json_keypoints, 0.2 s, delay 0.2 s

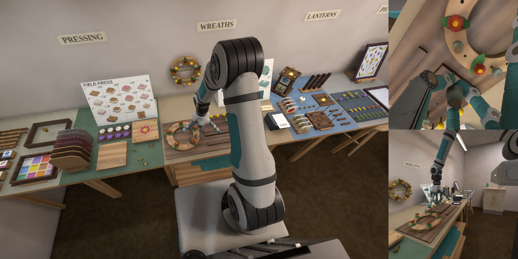R 555 29 129, 4 -1 -100, 98 -20 4, 4, tips 0 -9 146, 109 -36 133, 7 8 146, -6 8 146, -108 -35 134. Base. Camera 13 174 942, 55 -11 -83, -19 -98 0
{"arm": {"points": [550.4, 30.9, 249.3, 543.6, 31.5, 128.9, 567.0, 26.8, 129.9], "thumb": [0.0, -8.6, 145.9], "index": [108.9, -35.7, 132.8], "middle": [6.6, 8.4, 146.3], "ring": [-6.5, 8.3, 146.0], "little": [-108.0, -35.4, 133.6]}, "base": [0.0, 0.0, 0.000]}

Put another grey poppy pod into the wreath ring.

{"arm": {"points": [499.6, 134.1, 232.5, 495.8, 134.7, 112.1, 515.5, 127.3, 113.2], "thumb": [0.0, -8.2, 145.2], "index": [109.5, -35.8, 132.4], "middle": [6.4, 6.5, 146.2], "ring": [-5.5, 7.7, 145.4], "little": [-108.4, -35.5, 132.3]}, "base": [-0.1, -0.2, 0.000]}
